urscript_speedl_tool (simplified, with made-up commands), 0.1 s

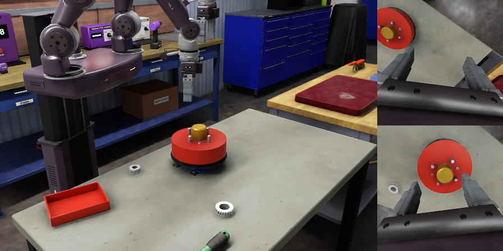R -4 390 1183, -2 100 0, 5 0 100, 78. L 70 238 1441, 0 100 0, 39 0 92, 94. Base. Camera 668, 0 40 92, 100 1 0

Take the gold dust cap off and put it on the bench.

right: speedl(in_tool([-0.102, 0.020, 0.110, -0.02, 0.03, -0.22]), a=5)
right: rq_move(43)
left: speedl(in_tool([-0.001, 0.004, 0.001, 0.00, 0.00, 0.00]), a=5)
left: rq_move(0)
set_base([0.000, 0.000, 0.00])
